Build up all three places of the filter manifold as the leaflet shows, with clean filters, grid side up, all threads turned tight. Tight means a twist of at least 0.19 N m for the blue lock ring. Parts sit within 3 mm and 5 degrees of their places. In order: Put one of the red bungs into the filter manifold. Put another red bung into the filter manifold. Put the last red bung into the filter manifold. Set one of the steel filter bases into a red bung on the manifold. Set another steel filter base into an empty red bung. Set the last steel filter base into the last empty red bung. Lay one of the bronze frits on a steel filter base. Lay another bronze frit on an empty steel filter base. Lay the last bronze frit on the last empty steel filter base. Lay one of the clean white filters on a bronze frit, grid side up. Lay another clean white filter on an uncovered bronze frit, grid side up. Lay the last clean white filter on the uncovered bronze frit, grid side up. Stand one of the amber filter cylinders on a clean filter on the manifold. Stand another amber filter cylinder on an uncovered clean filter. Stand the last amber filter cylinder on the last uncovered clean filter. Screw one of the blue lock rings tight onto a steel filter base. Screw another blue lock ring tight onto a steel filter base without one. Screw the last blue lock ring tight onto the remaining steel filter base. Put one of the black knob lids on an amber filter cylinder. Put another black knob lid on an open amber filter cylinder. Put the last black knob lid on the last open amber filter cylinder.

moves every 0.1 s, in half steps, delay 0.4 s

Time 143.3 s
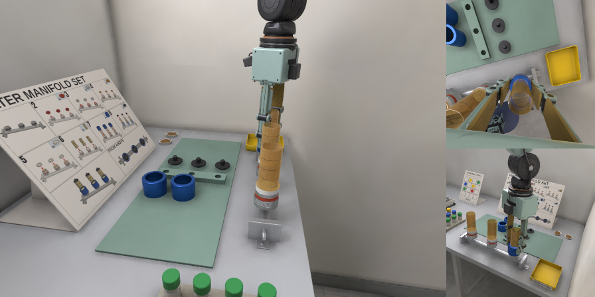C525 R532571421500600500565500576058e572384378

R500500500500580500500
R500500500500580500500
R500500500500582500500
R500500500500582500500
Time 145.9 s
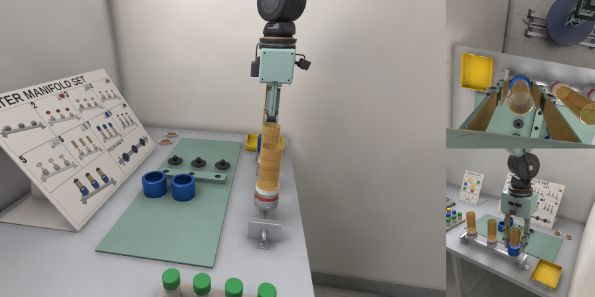C525 R532571421500600500488500401057e572384378

hold
R500500500500498500500
R500494500500494500500
R500482500500486500500
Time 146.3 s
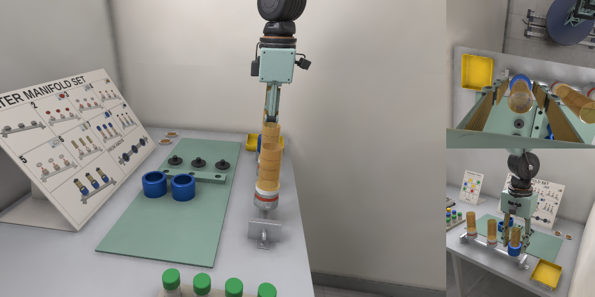C525 R532571421500600500487500401072e572384378

R501464499500470500500
R501444499500452500500
R500424500500436500500
R499414501499426499500
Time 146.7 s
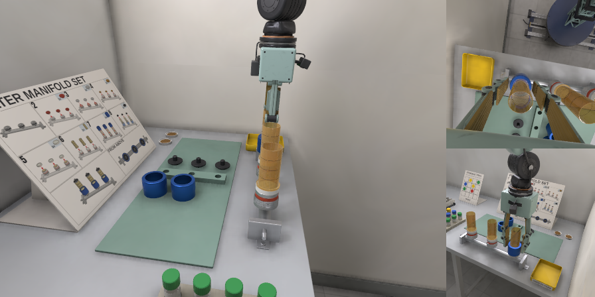C525 R532570421500600500490500401072e572383377

R496414499499424499500
R486424491499426499500
R463444477499428499500
R442470464499426499500
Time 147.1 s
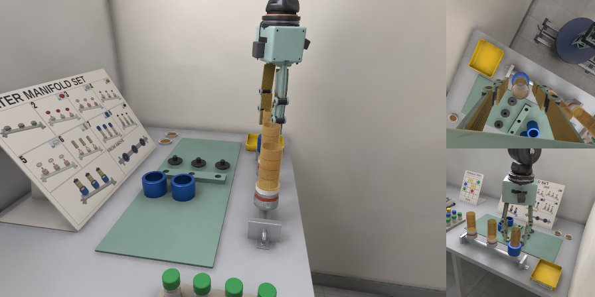C525 R532557421499600501529501404072e577377371

R428494456499424499500
R427512451500422500500
R424522454499422501500
R427526454499424501500
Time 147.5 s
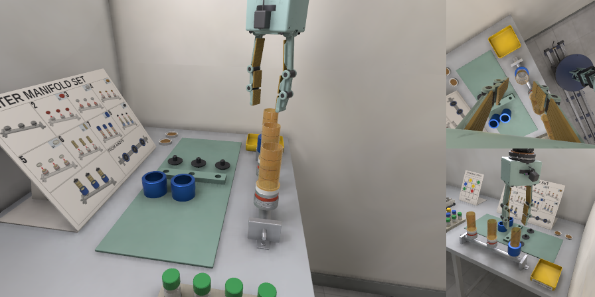C525 R525542416500600500580500440072e581369361

R427532454499424501500
R430536454499422501500
R431538456499422504500
R432542457499424504500
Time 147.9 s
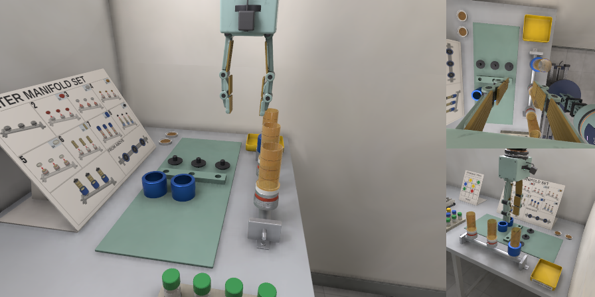C525 R510545406501600500600499494072e570373357

R434544459499422504500
R434548459499422501500
R438552460499424501500
R441554463499426504500
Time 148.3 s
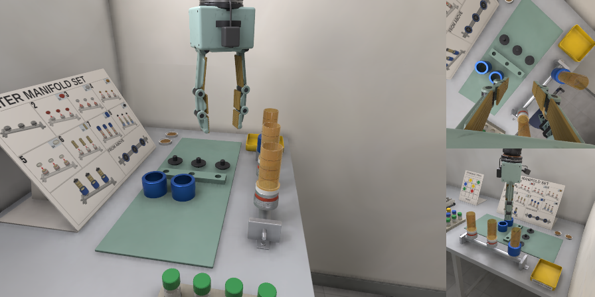C525 R495553396501600500587499550072e558379354

R451556467499430504500
R462550476499442504500
R476540484500460503500
R490528493500478503500
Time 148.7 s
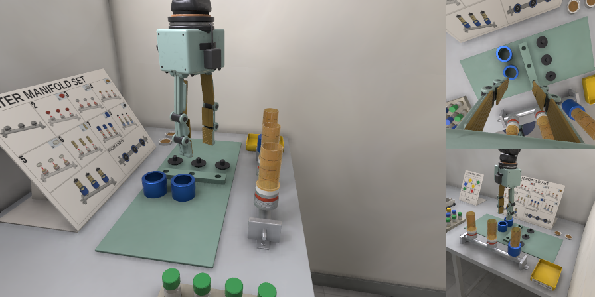C525 R482564387502600500545499589072e546388351

R496514499
R500506500
hold
hold
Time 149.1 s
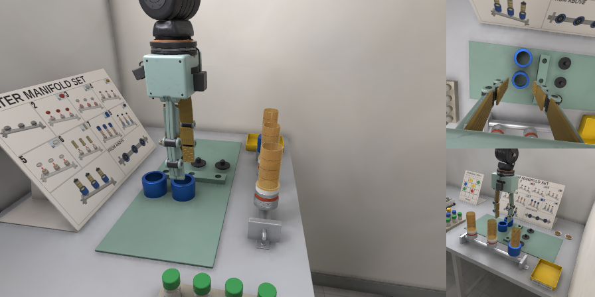C525 R476573383501600500514499599072e538394351

hold
R501508501
R501518501
R500530500
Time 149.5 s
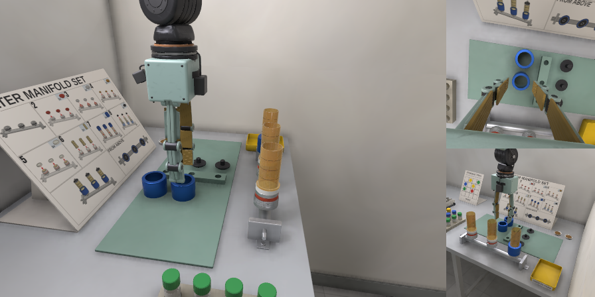C525 R476574383500600500514500599072e538394351

R500536500
R500538500
R500536500
R500524500
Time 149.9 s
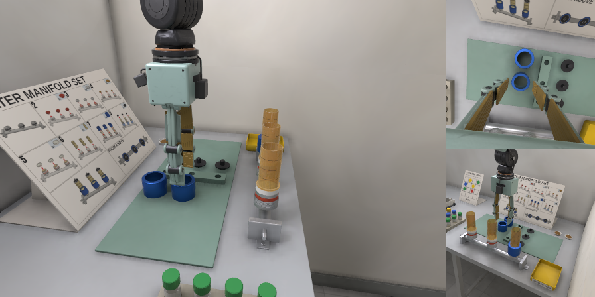C525 R476577384500600500514500599072e537397352

R500512500
hold
hold
hold
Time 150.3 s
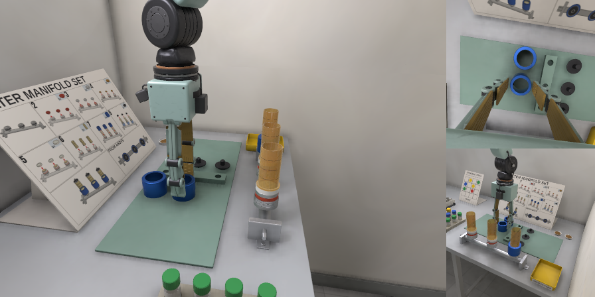C525 R476585384500600500514500599072e533401354

R500500500
R500502500500498500479
hold
hold
hold
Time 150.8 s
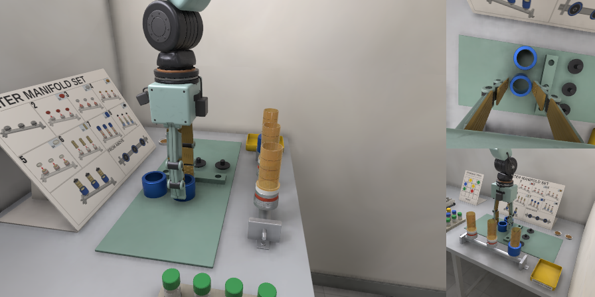C525 R476585384500600500514500599072e533401354

R500498500
R500494500
R500484500500496500490
R503464500500478500500
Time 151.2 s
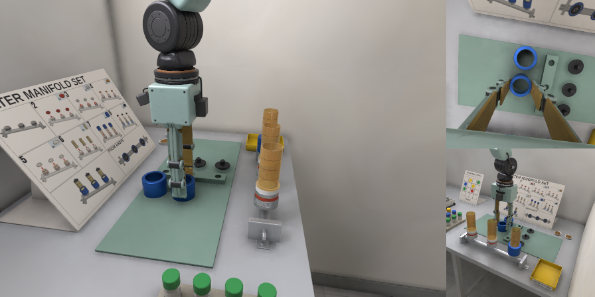C525 R476585384500600500513500599058e533402354

R510446501500458500500
R523428503500438500500
R534420506499426499500
R545418506499424499500
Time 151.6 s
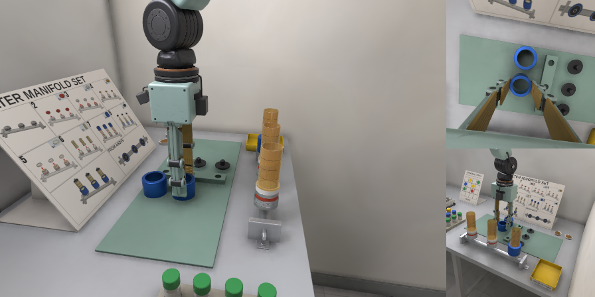C525 R476583384500600500510500600058e535399353

R549424507500424497500
R554430506499424496500
R558432507499424496500
R562438509499426496500
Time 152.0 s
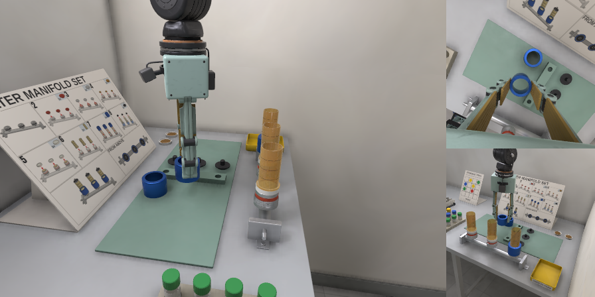C525 R481567385499600500462499593058e547386350

R562440509500426497500
R565444509500426497500
R568446509500428497500
R571452509500428497500
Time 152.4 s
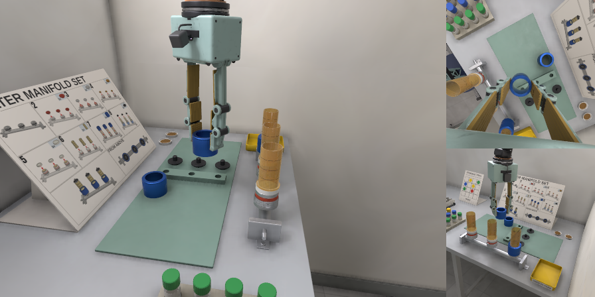C525 R493552386499600500418499558058e560375348

R573456509500428497500
R575466510500428497500
R576480512500430494500
R566500510500438494500
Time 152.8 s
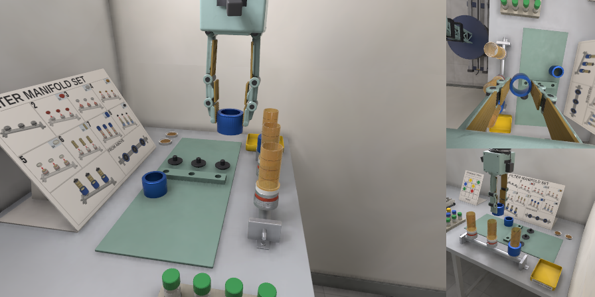C525 R507540388498600500400498506058e575365345

R544516507501454496500
R521524504500472497500
R506518500500488497500
R500510500
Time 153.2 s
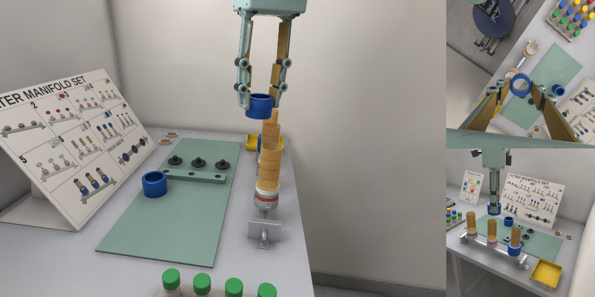C525 R523534391499600500411499455058e586360344

hold
hold
hold
R500506500
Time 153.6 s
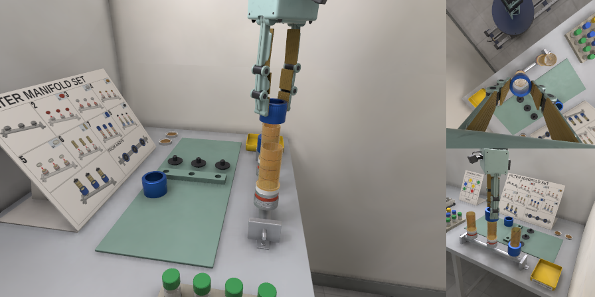C525 R528538391500600500421500439058e585361345

R500518500
R499534501
R500546500
R500548500
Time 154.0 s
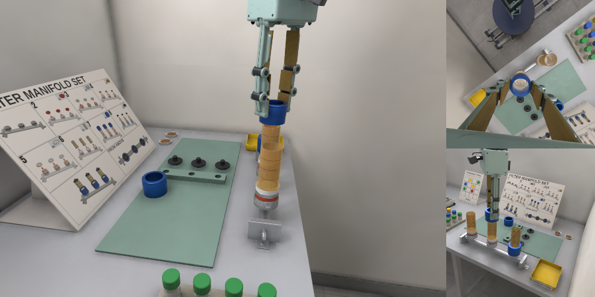C525 R528538391500600500420500440058e584361346

R500544500
R500538500
R500536500
R500536500
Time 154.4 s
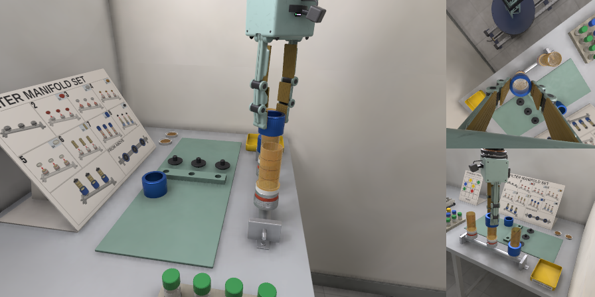C525 R527547391500600500420500440058e579365350

R500544500
R500544500
R501538499
R501532499
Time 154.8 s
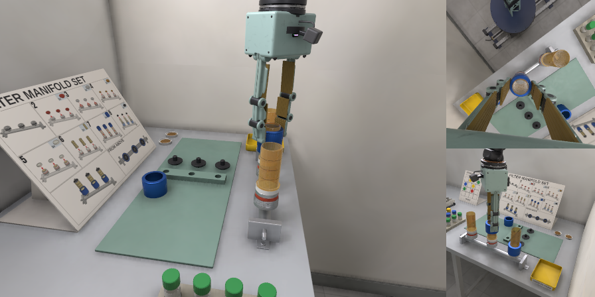C525 R527555391500600500420500440058e574369354

R500530500
R500528500
R499526501
R500516500
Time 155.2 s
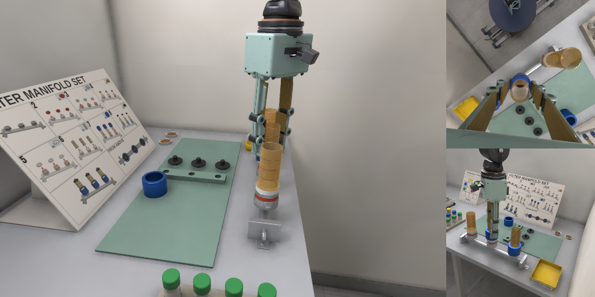C525 R528564391500600500420500440058e569374358

R500510500
hold
hold
R500502500500522500500
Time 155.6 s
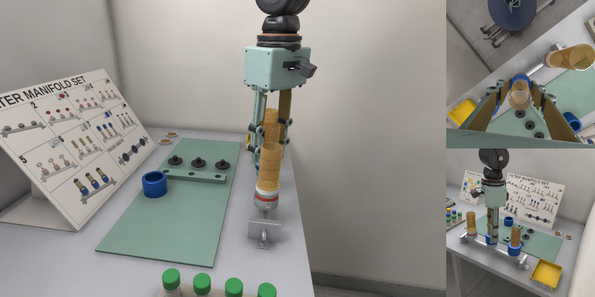C525 R527569391500600500420500440058e566378361

R500502500500548500500
R500502500500566500500
R500502500500576500500
R499502499500582500500
